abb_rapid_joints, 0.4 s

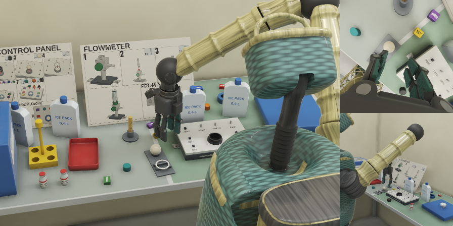R joints 130 13 52 112 123 56 46, 610 74 104, 0 -1 -100, 49 -87 1, 52. Torso joints 507. Camera -678 508 1109, 78 -27 -57, -30 -95 4
MoveAbsJ [130.3,13.1,52.3,112.3,122.8,56.0,46.3], vmax, fine, tool0;
g_MoveTo 52.3;
Set_torso [506.9];

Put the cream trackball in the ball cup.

MoveAbsJ [128.4,9.1,53.3,109.6,122.7,54.8,48.2], vmax, fine, tool0;
